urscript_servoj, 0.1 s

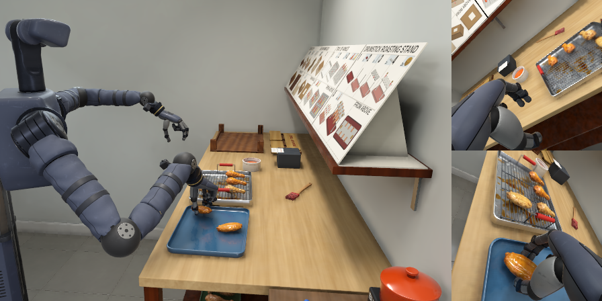R joints 32 35 -35 110 44 -76 9, 530 -148 934, 0 0 -100, 83 55 0, 36, tips 15 21 124, 24 72 126, 7 72 125, -9 40 63, -21 39 56. L joints 91 72 -92 101 86 -44 5, 584 335 1068, 13 -6 -99, -90 41 -14, 55, tips 15 -12 125, 24 -81 125, 6 -82 125, -10 -40 66, -21 -39 60. Torso joints 750. Base. Camera 144 -1225 1471, 39 88 -28, 92 -40 1
servoj([0.5498, 0.6174, -0.6023, 1.9178, 0.7640, -1.3200, 0.1561]) # right
rq_move(159) # right
set_thumb([0.015, 0.021, 0.124]) # right
set_index([0.024, 0.072, 0.126]) # right
set_middle([0.007, 0.072, 0.125]) # right
set_ring([-0.009, 0.040, 0.063]) # right
set_little([-0.021, 0.039, 0.056]) # right
servoj([1.5835, 1.2643, -1.5985, 1.7616, 1.5049, -0.7664, 0.0955]) # left
rq_move(109) # left
set_thumb([0.015, -0.012, 0.125]) # left
set_index([0.024, -0.081, 0.125]) # left
set_middle([0.006, -0.082, 0.125]) # left
set_ring([-0.010, -0.040, 0.066]) # left
set_little([-0.021, -0.039, 0.060]) # left
set_torso([0.750])
set_base([0.000, 0.000, 0.0000])

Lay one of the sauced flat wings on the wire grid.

servoj([0.6552, 0.5867, -0.6008, 1.9249, 0.8166, -1.4210, 0.1662]) # right
rq_move(199) # right
set_thumb([0.016, 0.028, 0.123]) # right
set_index([0.023, 0.067, 0.125]) # right
set_middle([0.006, 0.068, 0.125]) # right
set_ring([-0.009, 0.040, 0.061]) # right
set_little([-0.020, 0.040, 0.055]) # right
servoj([1.5826, 1.2640, -1.5987, 1.7591, 1.5072, -0.7654, 0.0924]) # left
rq_move(110) # left
set_index([0.024, -0.082, 0.125]) # left
set_ring([-0.010, -0.040, 0.065]) # left
set_base([0.000, 0.000, -0.0003])
